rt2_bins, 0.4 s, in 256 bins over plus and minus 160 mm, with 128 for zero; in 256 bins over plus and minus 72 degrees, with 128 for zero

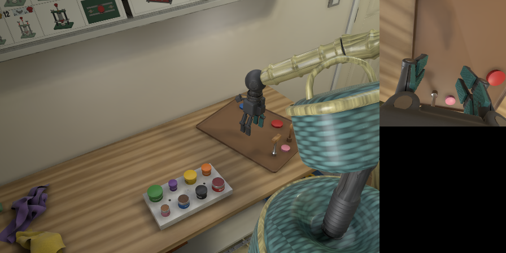R 719 -196 95, 1 1 -100, 35 -94 -1, 70. Camera -194 346 949, 75 -21 -63, -32 -94 -7

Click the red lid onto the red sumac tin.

0 153 59 115 128 128 128 95
